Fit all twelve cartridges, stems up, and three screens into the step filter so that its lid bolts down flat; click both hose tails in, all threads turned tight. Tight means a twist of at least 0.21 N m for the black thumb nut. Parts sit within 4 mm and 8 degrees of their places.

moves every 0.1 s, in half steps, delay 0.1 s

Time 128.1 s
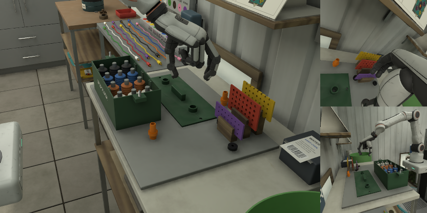C531 R526601467511599498597489481074t521519677i534614678m509615678r486557594l469555585e399513421

R569506472502466492500t500509500i500488500m500488500
R565524471502468492500t500509500i500488500m500488500
R557538471502470492500t500509500i500488500m500488500
R550538473502474492500t500510500i500488500m500488500
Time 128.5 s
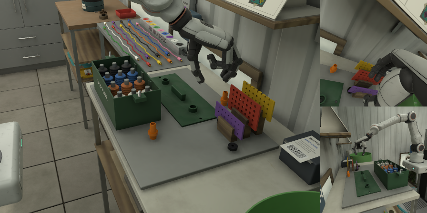C531 R542603461515599502599485507046t521531677i534598678m509599678r486557594l469555585e407516419

R548524475504478493500t500511500i500493500m500489500
R547504479504480493500t500511500i500494500m500495500
R550478482502480492500t500501500i500498500
R551456484501482494500t500503499i500495499m500497499r500500498l501501498
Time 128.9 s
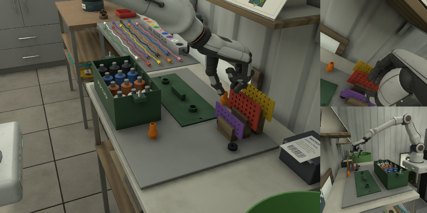C531 R553608456518598505595481525021t521544677i534586678m509585678r486557594l469555585e416520417

R542448488503486497500t500503500i500499500m500498500r499500500l501500500
R533452490503488497500t500503499i500499499m500499499r499500500l501500500
R520468495t500499500i500501500m500500501r500500501
R511478497502496499500t499500500m500500501
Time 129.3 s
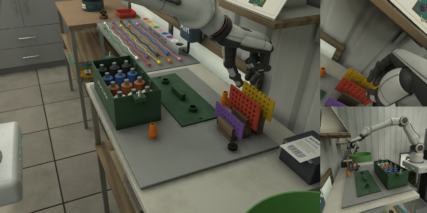C531 R563599453520598508591479536015t521547676i534583678m509584678r485557593l470555585e422523415

R509484498t500505499i500498500m500498499r500500499l500500499
R509488498t501510498i499495499m500495498r500500496l500500496
R509490498t500502501i500500501m500501500r500500501l500500501
R507494498t500499500i500501500m500500501r500500501l500500501
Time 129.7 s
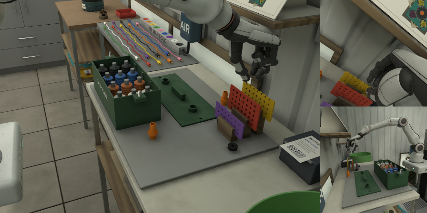C531 R566595453520598509590478537009t522551675i533581677m509582677r486557592l470555583e424525414

R505502497t499496501i500503501m500503501r500500503
R500510498r500500501
R498514500t500499501i500501500
R498514500
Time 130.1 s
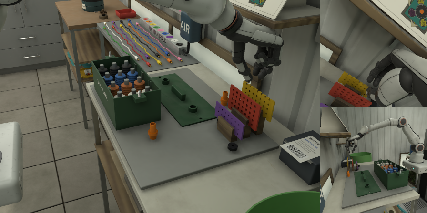C531 R567596453520598509590478537013t521550676i533583678m509583678r486557594l469555584e425526414

R498516500
R499514498
R498514500500498500500
R496514499
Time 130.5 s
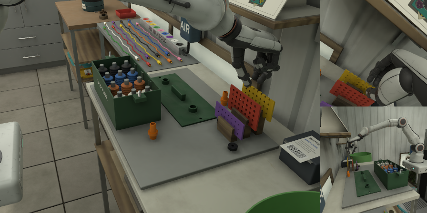C531 R567600453520598509590478537013t521549677i533583678m509584678r486557594l469555584e426526415

R496514499
R498512500
R500512500
R498514500
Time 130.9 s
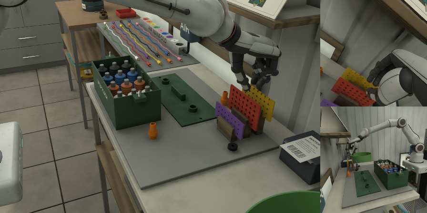C531 R567603453520598510590478538013t521549677i533583678m509584678r486557594l469555584e426526415

R496514499
R498514500
R499514498
R499514498
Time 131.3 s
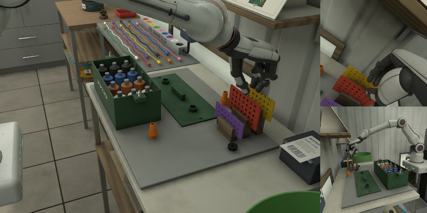C531 R567606453520598510590478538013t521549677i533583678m509584678r486557594l469555584e427527415

hold
hold
hold
hold
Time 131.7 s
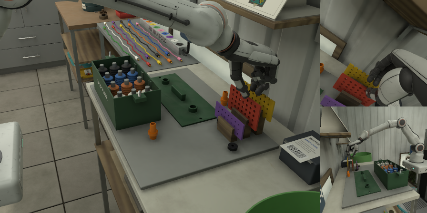C531 R567608453520598510590478538013t521549677i533583678m509584678r486557594l469555584e427527415

hold
R498498501
hold
hold
R498498500
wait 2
R499508498500500498500
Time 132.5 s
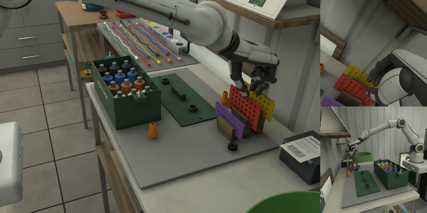C531 R567608453520598510590478538013t521549677i533583678m509584678r486557594l469555584e427527415

R499520498499502498500
R499526498499502498500
R498524500
R499516498
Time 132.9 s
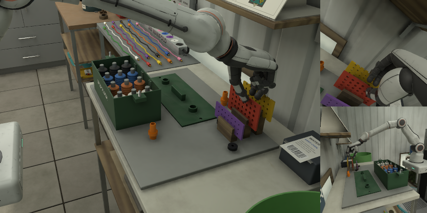C531 R567613453521597509590477537013t521549677i533583678m509584678r486557594l469555584e428528415

hold
hold
Rt500502500m500499500
Rt500506500i500496500m500495500
hold
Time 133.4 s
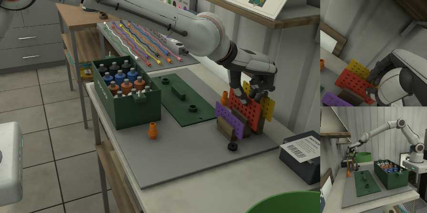C531 R567614453521597509590477537012t521550677i533583678m509583678r486557594l469555584e428528415

Rt500505500i500496500m500495500
Rt500505500i500496500m500495500
Rt500500499i500496500m500500499
Rt500503499i500499500m500498499
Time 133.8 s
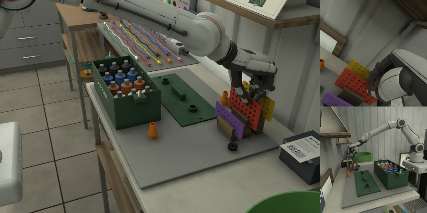C531 R567614453521597509590477537003t521555678i534579678m509578679r486557594l469555584e428528415

Rt501508497i499498499m500496498r500501498l501500499
Rt501513496i499497498m499494498r500500496l501501496
Rt501514495i499495497m499494497r500500496
Ri499495498m499494497r500500496l501501496
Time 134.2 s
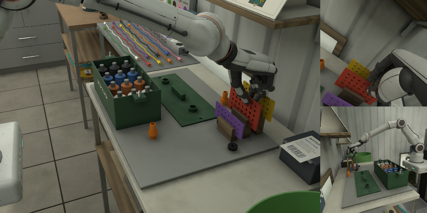C531 R567615453521597509590477537001t521556676i533578678m509578678r486557591l470556582e428528415

Rr500500496l501501497
Rt501512496r500501496l501501497
Rr500501496l500501497
hold
